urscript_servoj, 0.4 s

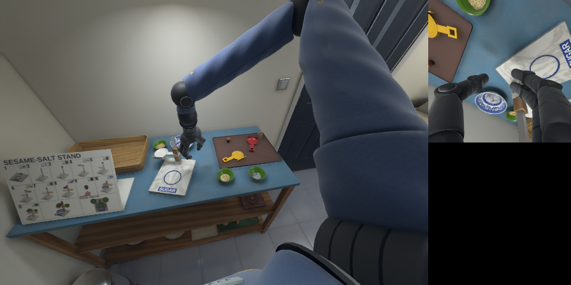R joints 122 27 -130 120 -59 0 69, 710 -141 158, 22 -6 -97, -30 94 -13, 45, tips 0 -34 176, 15 33 178, -15 33 178. Torso joints 727. Base. Head -22 40. Camera 136 -37 702, 71 -28 -65, -37 -93 0
servoj([2.1281, 0.4685, -2.2625, 2.0974, -1.0287, 0.0049, 1.1965])
rq_move(180)
set_thumb([0.000, -0.034, 0.176])
set_index([0.015, 0.033, 0.178])
set_middle([-0.015, 0.033, 0.178])
set_torso([0.727])
set_base([0.000, 0.000, 0.0000])
set_head([-0.3769, 0.6955])

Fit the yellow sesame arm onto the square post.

servoj([2.1552, 0.5976, -2.3972, 2.0792, -0.9701, 0.0658, 0.4291])
set_middle([-0.015, 0.033, 0.179])
set_base([0.000, 0.000, -0.0004])
